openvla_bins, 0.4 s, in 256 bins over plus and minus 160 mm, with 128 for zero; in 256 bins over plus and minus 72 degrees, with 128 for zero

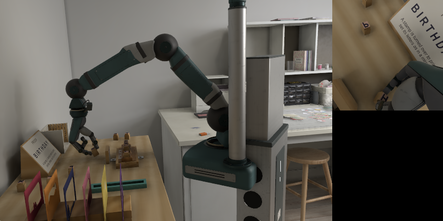R -281 149 1132, 60 72 36, -72 68 -16, 8, tips 15 30 124, 16 62 125, 7 45 63. Base. Camera 1204, -4 -98 -19

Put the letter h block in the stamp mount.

132 108 123 127 129 130 0 128 127 128 128 130 128 128 128 128 128 128 128
